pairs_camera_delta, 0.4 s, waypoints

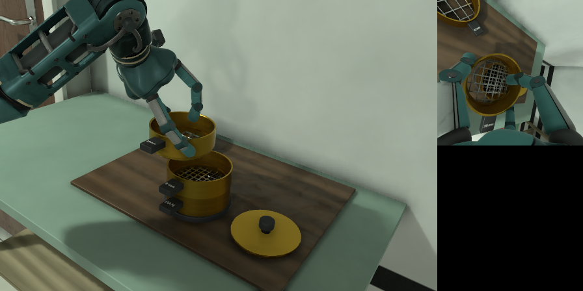R -45 -49 694, 58 60 56, 65 7 -75, 82, tips 0 -76 155, 0 0 145, -63 36 156. Base. Camera 442, 7 -89 -46

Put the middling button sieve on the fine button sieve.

position x=+21 y=+9 z=-14 rotation rx=-0.6 ry=+4.2 rz=+2.1 grip=-15 thumb thumb_x=+0 thumb_y=+14 thumb_z=+3 index index_x=+0 index_y=+0 index_z=+0 middle middle_x=+22 middle_y=-12 middle_z=+2 | base forward=+0 left=+0 turn_left=+0.0
